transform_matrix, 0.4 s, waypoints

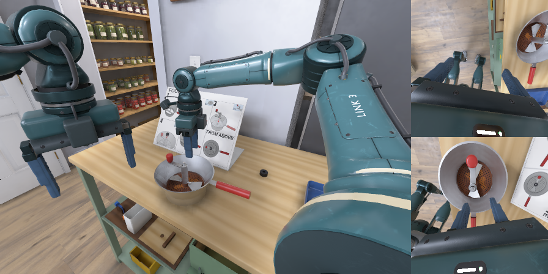R 487 -316 166, -2 -1 -100, 61 -79 0, 46. L 412 -60 251, 0 0 -100, 0 -100 0, 110. Base. Camera 100 -57 453, 69 -56 -47, -63 -78 0
right matrix: 0.794 0.607 -0.015 0.487 0.607 -0.795 -0.007 -0.316 -0.016 -0.004 -1.000 0.166; gripper: 0.046
left matrix: 1.000 0.001 0.000 0.412 0.001 -1.000 0.000 -0.060 0.000 0.000 -1.000 0.251; gripper: 0.110
base: 0.000 0.000 0.000

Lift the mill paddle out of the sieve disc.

right matrix: 0.924 0.383 -0.013 0.498 0.383 -0.924 -0.001 -0.292 -0.013 -0.004 -1.000 0.157
left matrix: 1.000 0.000 0.000 0.412 0.000 -1.000 0.000 -0.060 0.000 0.000 -1.000 0.251
